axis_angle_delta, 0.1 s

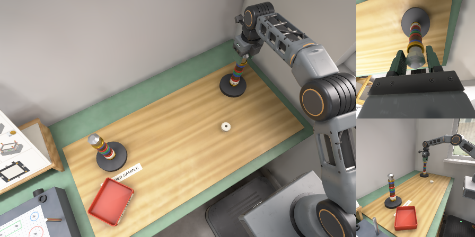R 646 -129 1022, 0 0 -100, -4 -100 0, 46. Base. Camera 264 374 1717, 37 -20 -91, -50 -86 -1

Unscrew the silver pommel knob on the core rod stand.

position: 0.0 0.0 0.0; rotation: -0.06 -0.07 1.00 0.1; gripper: 3.4
base: 0.0 0.0 0.0
